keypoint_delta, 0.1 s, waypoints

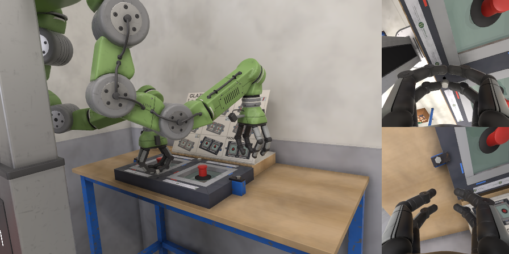R 189 230 849, 0 100 0, -53 0 85, 34, tips 18 -25 147, 18 25 146, -18 25 147, -18 -25 146. L -141 291 882, 0 100 1, 87 0 50, 0, tips 19 9 128, 18 -4 127, -18 -14 130, -18 13 130. Base. Camera 351, -1 16 99, 100 7 0

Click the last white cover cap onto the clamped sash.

R500500501498500504501501496t500501500i500499500m500499500r500501500 L500505499500501499500501499t500499500i500501499m500509495r500491496 B500500500
